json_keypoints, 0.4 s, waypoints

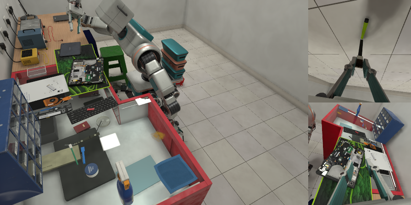R 590 -84 1048, 22 81 -54, 83 14 54, 40. L -88 437 157, -58 20 -79, -33 -94 0, 21. Camera 671 1339 1595, -33 -65 -68, -90 43 3
{"right": {"points": [564.0, -181.2, 1112.6, 565.7, -87.8, 1031.4, 615.3, -79.6, 1064.0]}, "left": {"points": [-18.3, 413.0, 251.6, -94.4, 417.8, 156.7, -80.7, 456.5, 156.6]}}

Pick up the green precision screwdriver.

{"left": {"points": [13.1, 400.8, 251.2, -61.1, 408.0, 155.6, -49.4, 441.3, 155.5]}}
